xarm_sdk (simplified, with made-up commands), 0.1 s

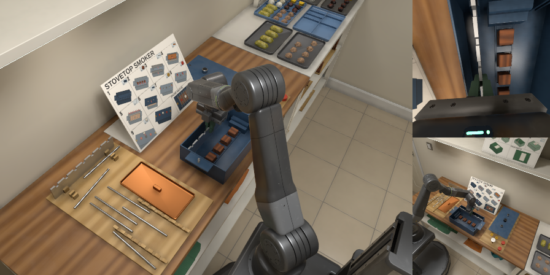R 508 -322 69, 0 0 -100, -100 3 0, 6. Base. Camera 95 477 1036, 31 -58 -75, -84 -54 7
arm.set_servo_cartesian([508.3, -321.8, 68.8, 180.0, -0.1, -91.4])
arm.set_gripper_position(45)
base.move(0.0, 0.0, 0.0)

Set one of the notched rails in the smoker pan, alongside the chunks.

arm.set_servo_cartesian([508.7, -322.1, 55.1, 180.0, -0.1, -91.4])
arm.set_gripper_position(0)
base.move(0.1, 0.1, 0.0)
